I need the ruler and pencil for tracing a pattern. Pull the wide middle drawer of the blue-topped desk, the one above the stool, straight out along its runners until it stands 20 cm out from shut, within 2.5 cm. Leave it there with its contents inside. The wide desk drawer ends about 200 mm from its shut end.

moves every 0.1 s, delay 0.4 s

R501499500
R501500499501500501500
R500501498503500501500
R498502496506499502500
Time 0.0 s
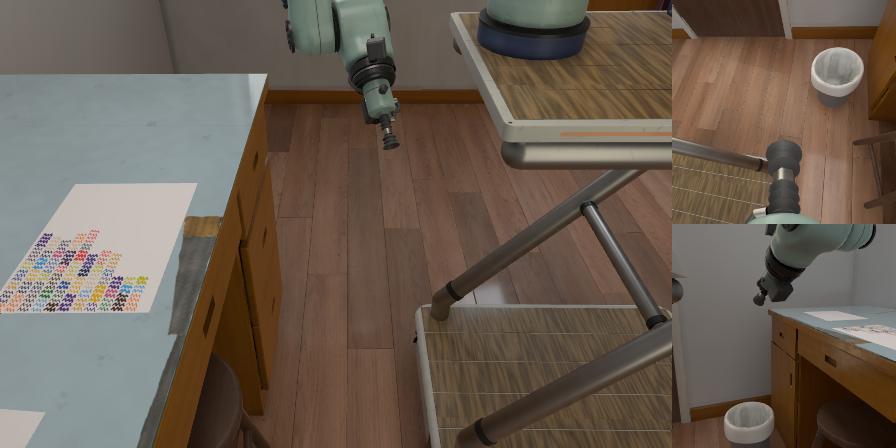C538 R520598418522563425405497470040e497476453

R496504494509499503500
R495507491512499505500
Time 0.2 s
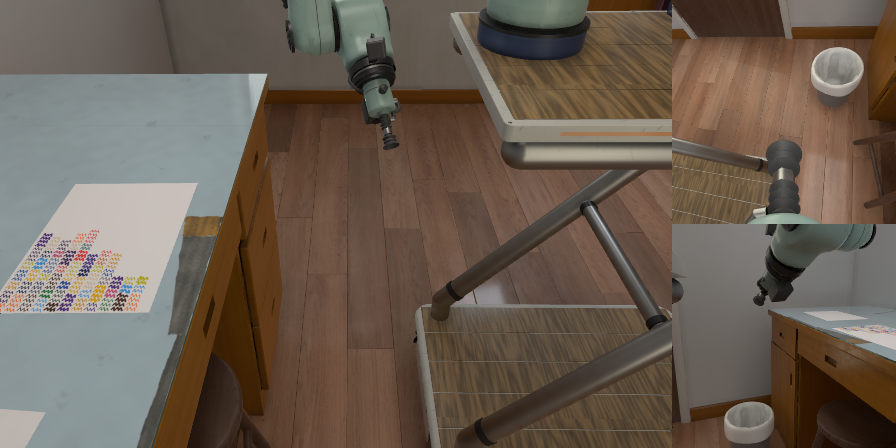C538 R520598418522563425405497470040e497476453

R494509489515499506500
R493509488517499507500
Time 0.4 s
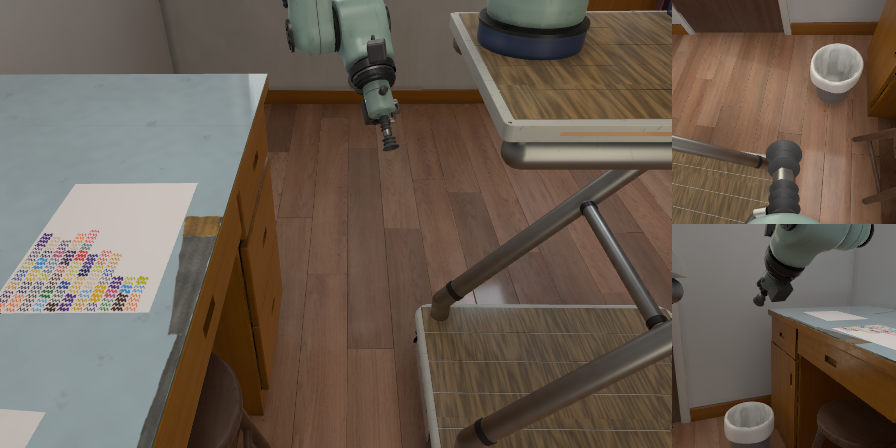C538 R520599417521565428405497469040e497475452

R492509488517499508500
R492510488516499508500
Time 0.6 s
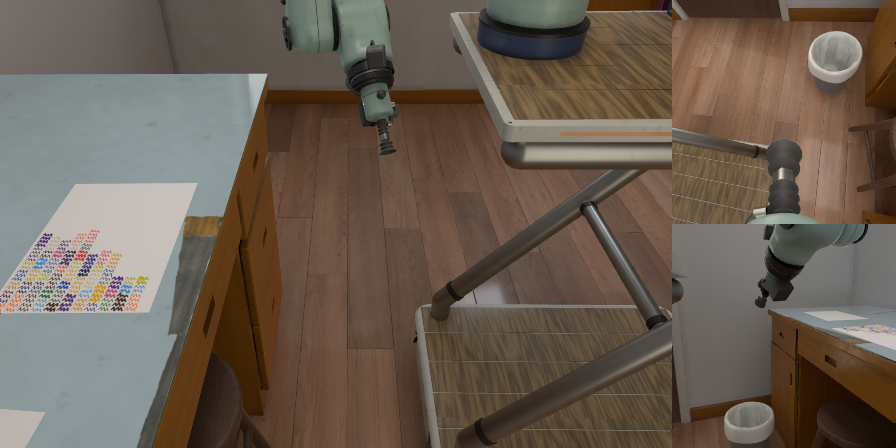C538 R519600416520571433405497468040e499474448

R493511488516498509500
R492511487515498510500
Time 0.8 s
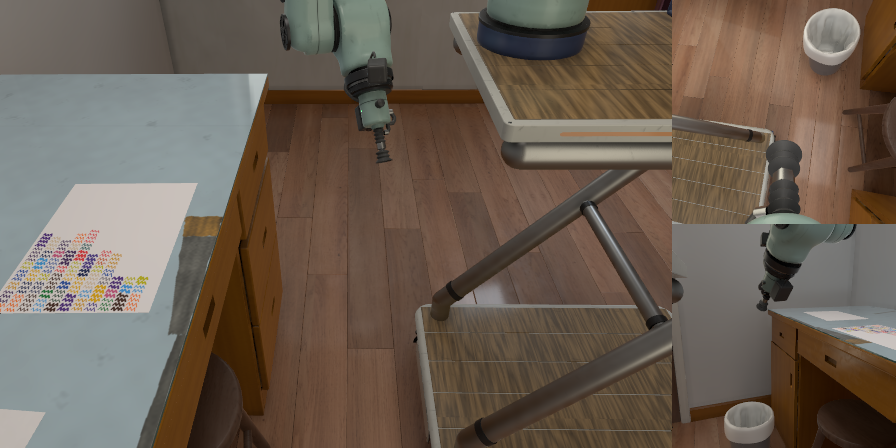C538 R517603413517580442406496467040e503472443

R492511487515499510500
R492511487515499511500
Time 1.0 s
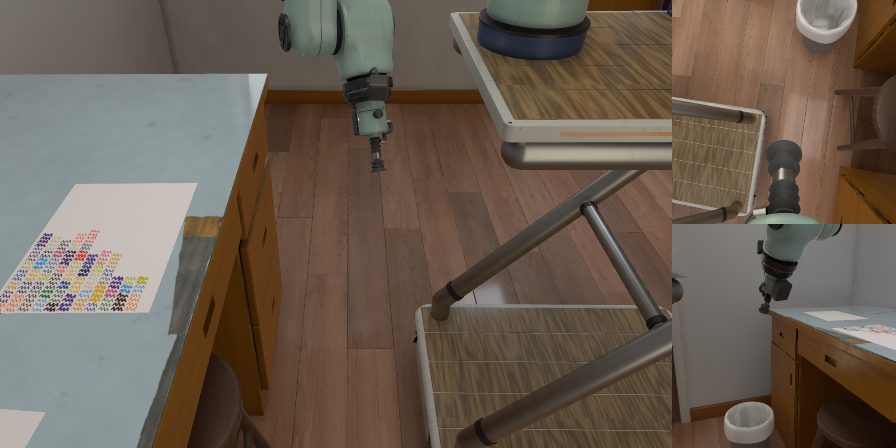C538 R515605410512587453406495466040e507470436

R492511486514499511500
R492511486514498512500
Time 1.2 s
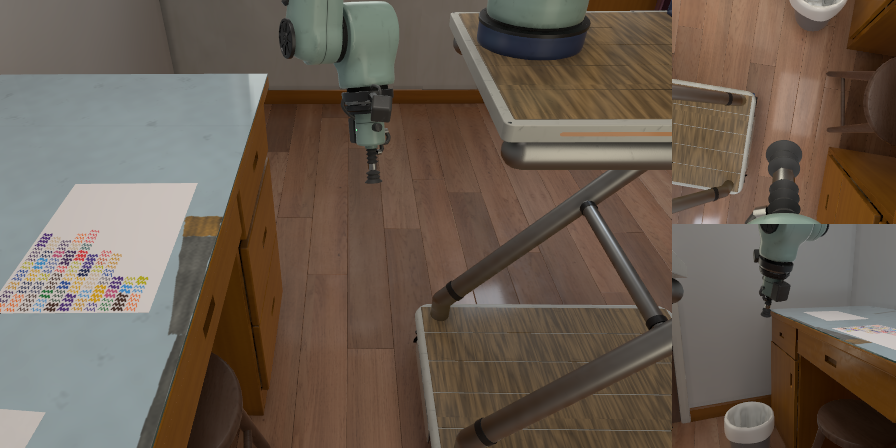C538 R514608407507593464407492463040e511469430

R492511486513498513500e518512468
R492511486512498513500e520515467
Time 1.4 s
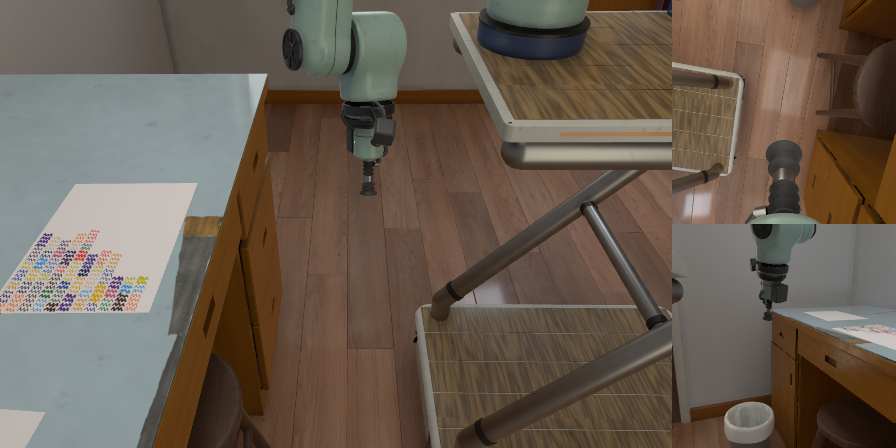C538 R511610404499597475408489461040e515470424

R491511485512498514500e521517466
R491512486512498514500e523520465
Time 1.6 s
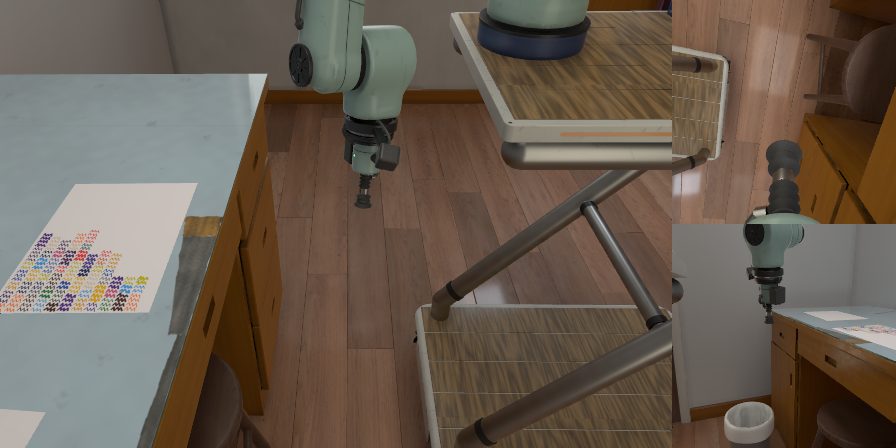C538 R510613402493598483409487460040e517472418

R491512486511498514500e524522466
R492512486510497515500e525524468
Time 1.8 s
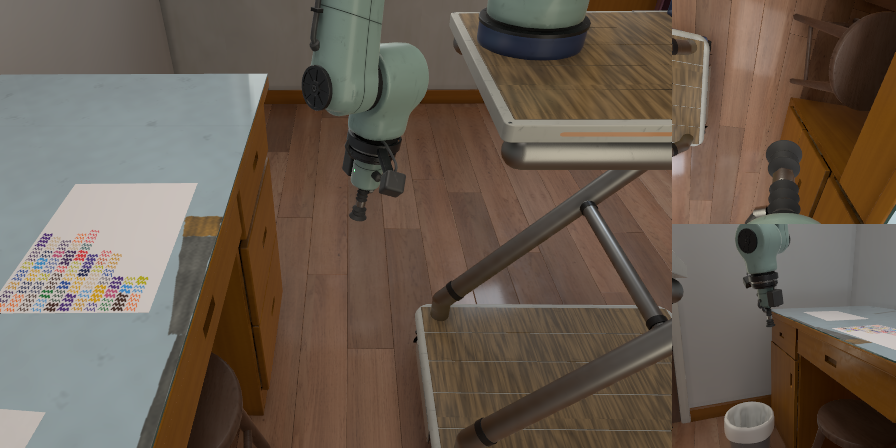C538 R508616398481598494412481456040e521475411

R492512486509496516500
R492511486508496516500
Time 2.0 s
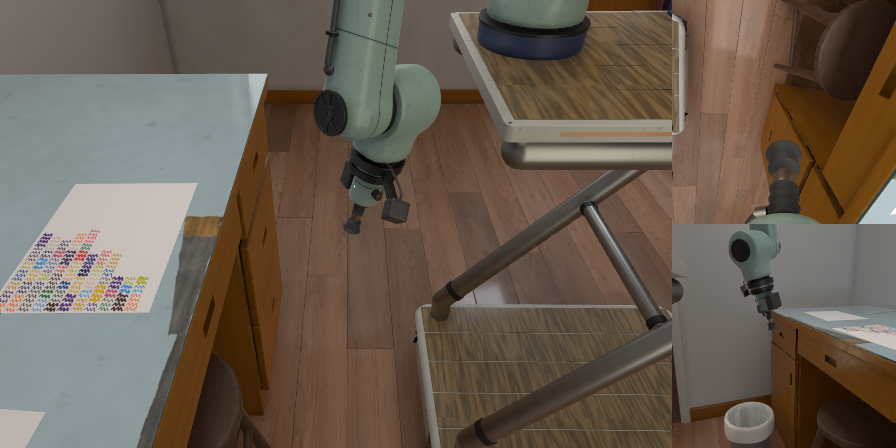C538 R506619395471596503415476453040e525479404

R492511485507496516500
R492512486507496516500
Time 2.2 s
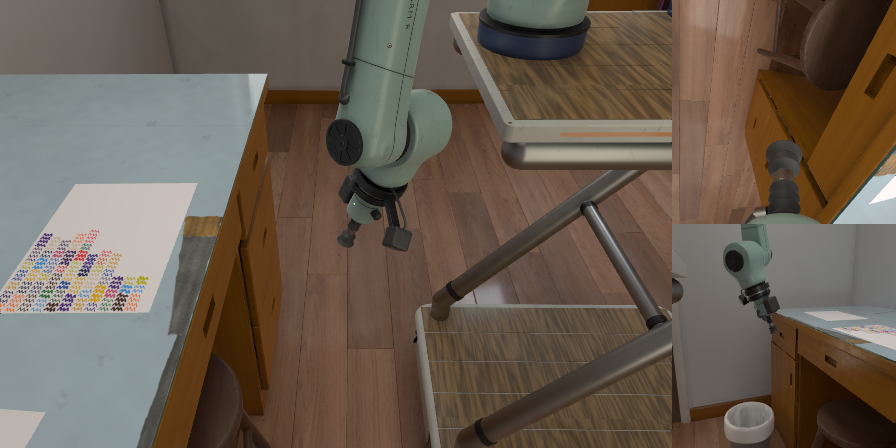C538 R503622391461591510419471449040e530484397

R492512487507496516500
R492511487506496516500
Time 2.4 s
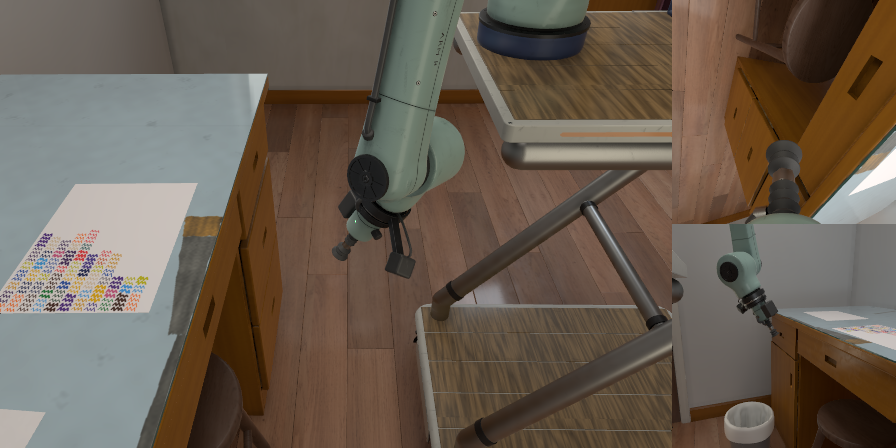C538 R501625388450585515425465444040e536490390

R493511487505495516500
R493511488505494517500
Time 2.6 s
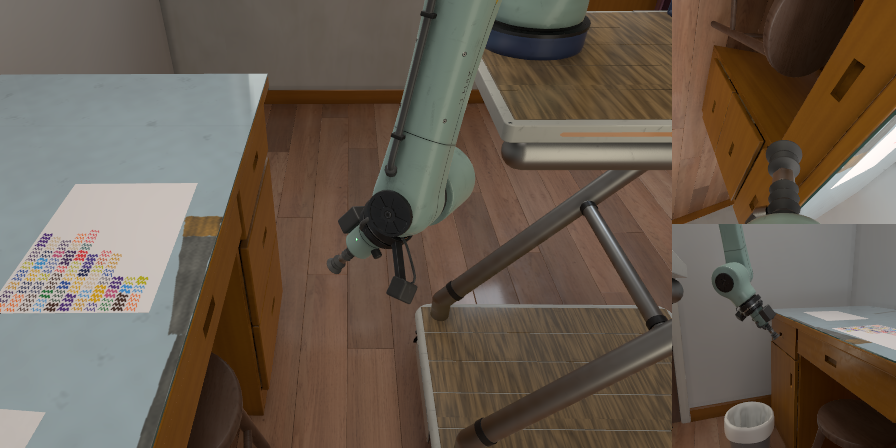C538 R499627385439578517431459440040e541496384

R494511488505494517500
R493511488504495516500
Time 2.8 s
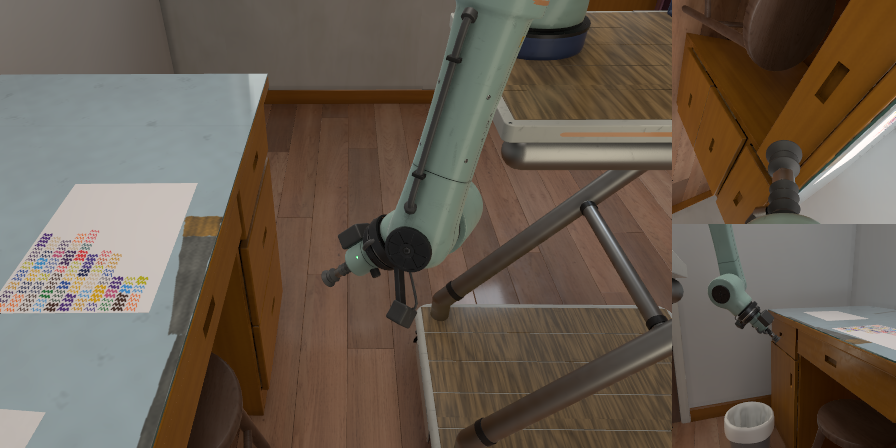C538 R498630382430569519438455436040e546504380

R493511488504494516500
R494510488504494516500
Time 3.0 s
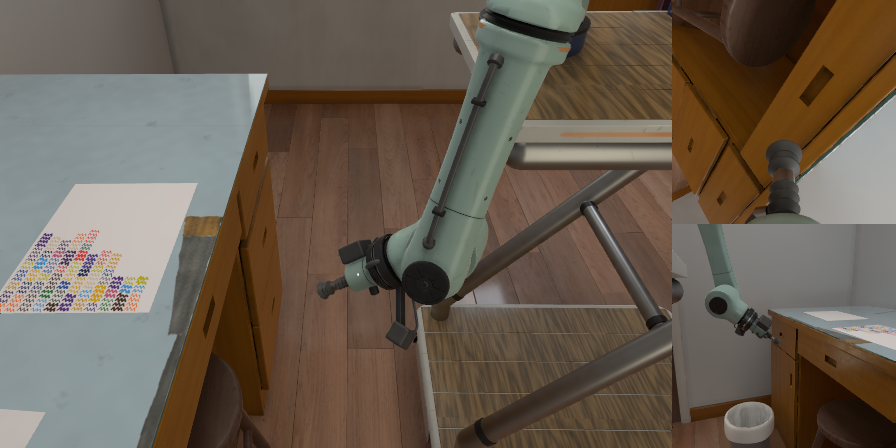C538 R496633379421559519447450432040e551512376

R494510488503494516500
R494510489503494516500e519543499
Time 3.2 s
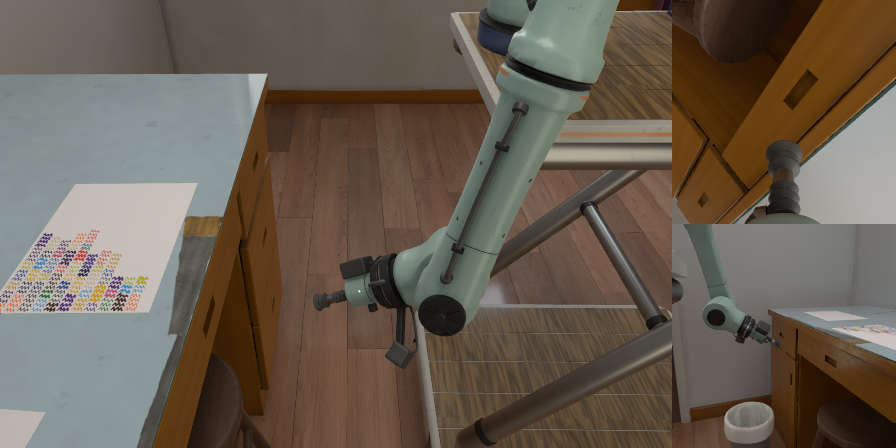C538 R494636376414547517456446428040e557520373

R494510489503493516500
R495508491503494514500
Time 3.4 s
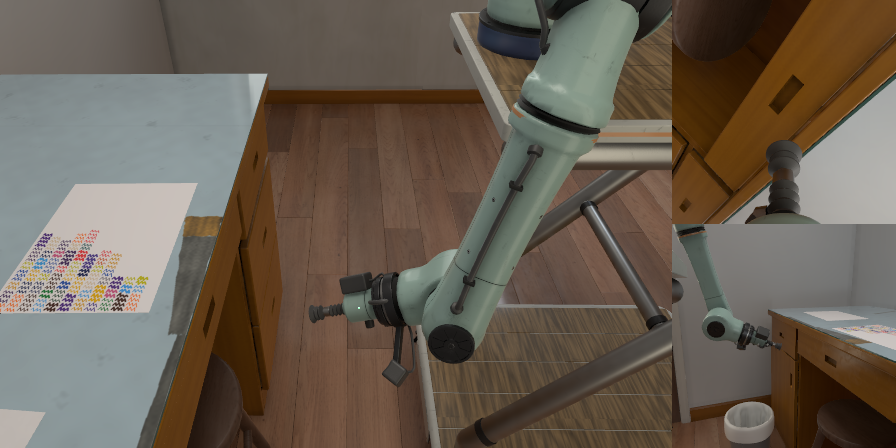C538 R492638373408536514466444424040e561529371

R496506493502495512500
R497504494501496509500
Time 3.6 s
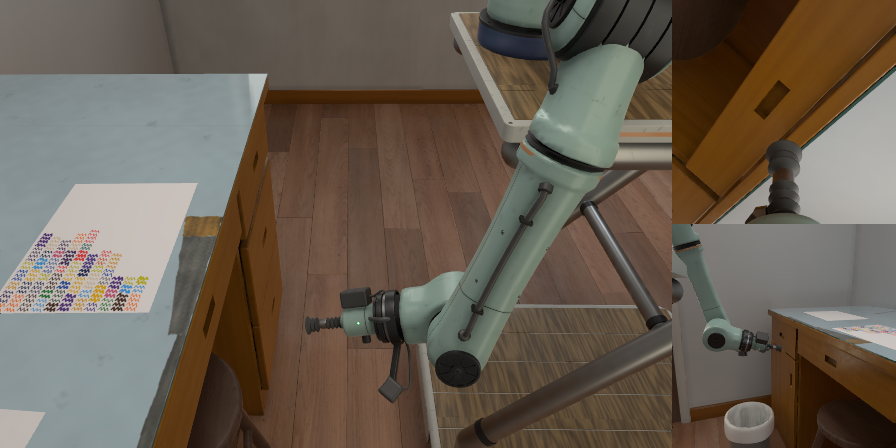C538 R491641370404524511477442422040e564538371

R499503496501497506500
hold
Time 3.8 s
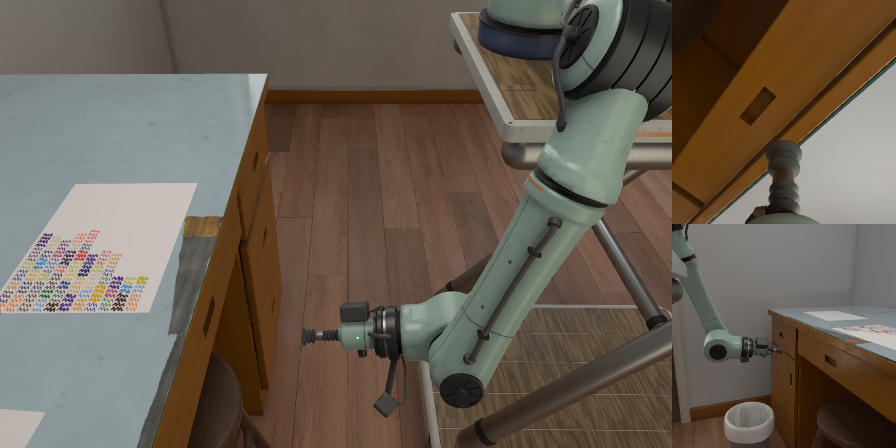C538 R489643368401512506488442420040e568548371

R500500500
hold
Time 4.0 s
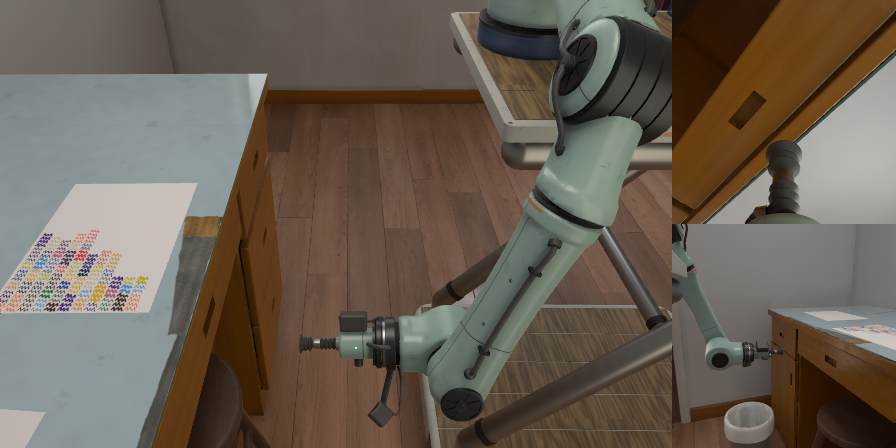C538 R489645366400504503495442419040e569555372

hold
hold
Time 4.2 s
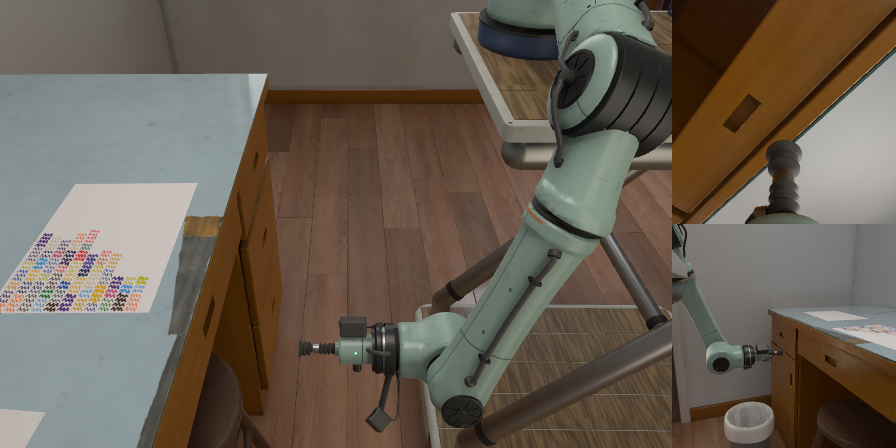C538 R488645365400500502499443418040e570559373

hold
R501498501
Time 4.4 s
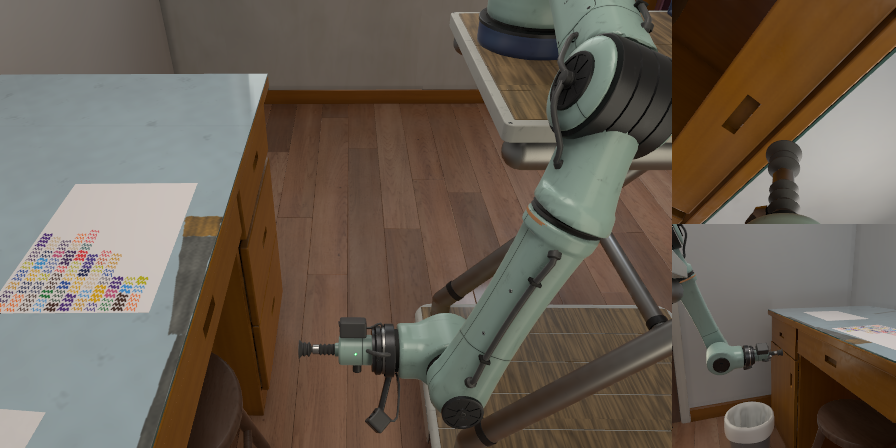C538 R488646365400500501499443418040e570560373

hold
R501498501
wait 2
R499499501
